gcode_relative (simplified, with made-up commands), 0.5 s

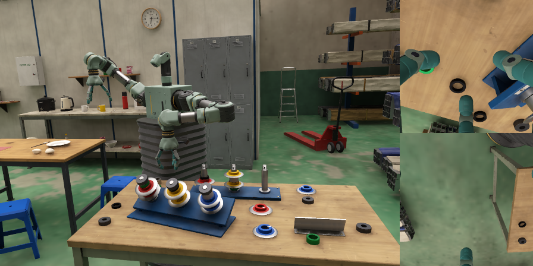R 373 -256 463, 0 0 -100, 0 100 0, 142, tips 0 -82 147, 71 41 147, -71 41 147. L 325 378 160, -1 0 -100, 1 100 0, 66, tips 0 41 146, 35 -20 146, -35 -21 146. Base. Camera 1230 1571 647, -67 -71 -21, -72 69 -5

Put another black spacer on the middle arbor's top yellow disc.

T1 G91 G1 X-0.1 Y-0.8 Z-0.1
T2 G91 G1 X82.0 Y-68.4 Z-40.1 A0.0 B0.0 C5.1 S65.5
